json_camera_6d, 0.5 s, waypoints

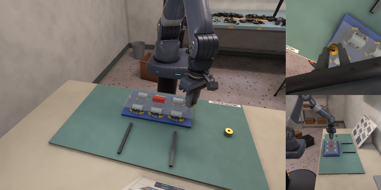R 190 29 596, 4 77 63, -85 35 -38, 23. Base. Camera 476, -3 -77 -63
{"arm": {"position": [0.190, 0.029, 0.596], "rotation": [0.518, 0.525, -0.675, -0.855, 0.352, -0.382], "gripper": 0.023}, "base": [0.000, 0.000, 0.000]}

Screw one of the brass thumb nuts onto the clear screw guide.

{"arm": {"position": [0.189, 0.029, 0.596], "rotation": [0.346, 0.582, -0.735, -0.937, 0.245, -0.247], "gripper": 0.000}, "base": [0.000, 0.000, 0.000]}
